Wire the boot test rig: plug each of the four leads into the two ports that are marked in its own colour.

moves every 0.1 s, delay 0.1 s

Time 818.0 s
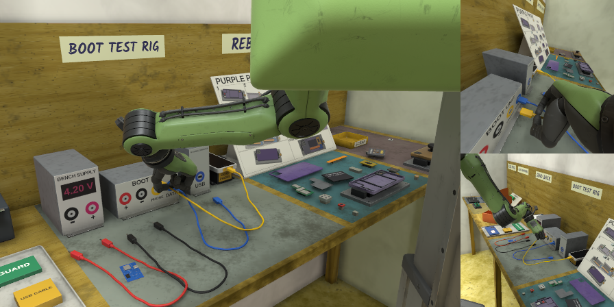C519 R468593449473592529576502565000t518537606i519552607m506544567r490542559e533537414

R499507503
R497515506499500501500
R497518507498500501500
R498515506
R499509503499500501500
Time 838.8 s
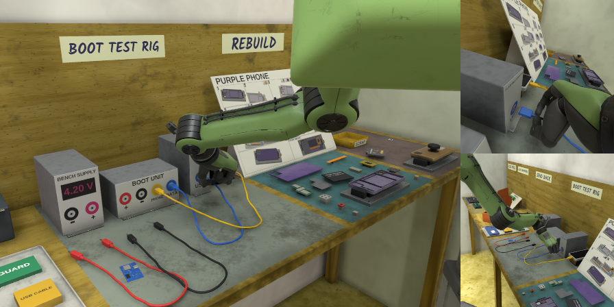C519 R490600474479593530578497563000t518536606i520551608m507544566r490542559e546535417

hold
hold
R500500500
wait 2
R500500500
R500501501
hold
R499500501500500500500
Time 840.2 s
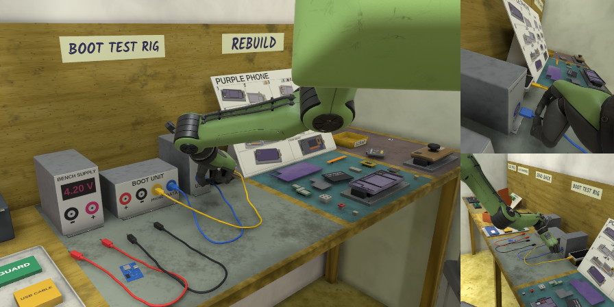C519 R489600476479593530578497563000t517536606i520552608m507544566r490542559e544535418

Rt502505498i501495497m500501499r500501499
Rt502506498i501494497m500501498r500501498
Ri501493496
Rt501508496i501492495m500500498r500500498
R495500504t502508496
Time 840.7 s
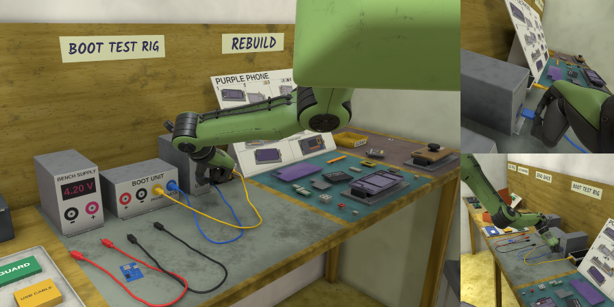C519 R488600476479593530578497563000t517537606i519552609m507545565r490543558e543536418

R493500506500500501500
R491500507i502491494m500501499r500501499
R490499507499499501500
R489499508
R489499509
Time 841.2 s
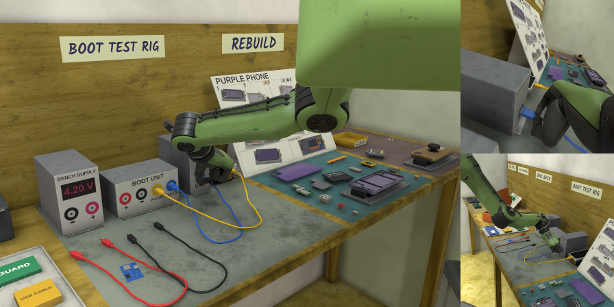C519 R487600477479593529578498563000t517537606i519552609m507545563r490543556e541536418

R489499507
R488500508
R489500509
R489499510
hold
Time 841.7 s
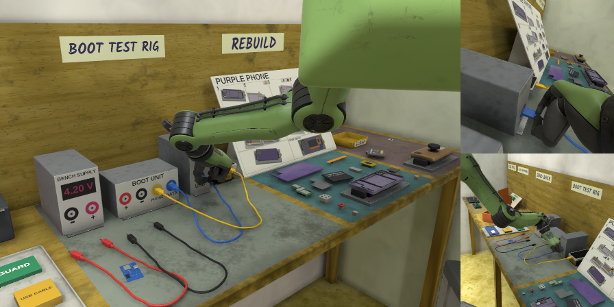C519 R487600477479593529578498563000t517537606i519553608m507545563r490544556e541536418

hold
R489500511
R488501511500499502500
R487502511
R486502511
R487501512
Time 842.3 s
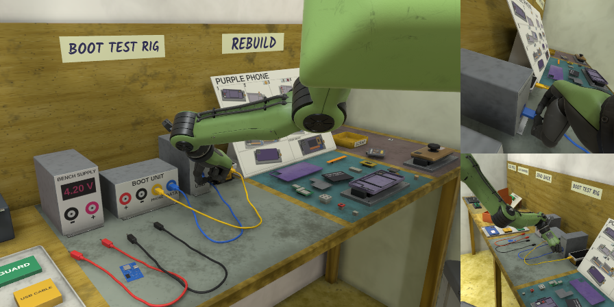C519 R487600477478593529578499563000t517537605i519553608m507545563r490544556e540536418

R487500513
R487500514
hold
hold
R489500511t502510495i502488494
R491501509
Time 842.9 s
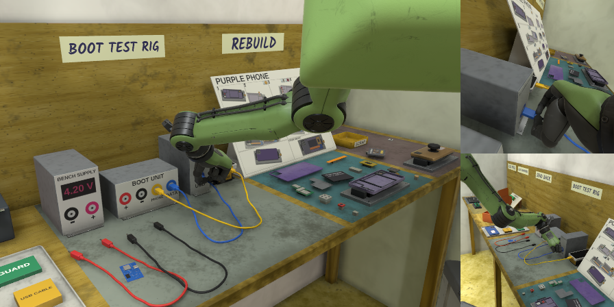C519 R487600477478593529578499563000t517537605i519553608m507545563r490544556e540536418

R494501507500499500500
R495501505t501508496i501490495
R495502505t500503499i500497499
Rt499500500i499501500
Rt498498500i497502500
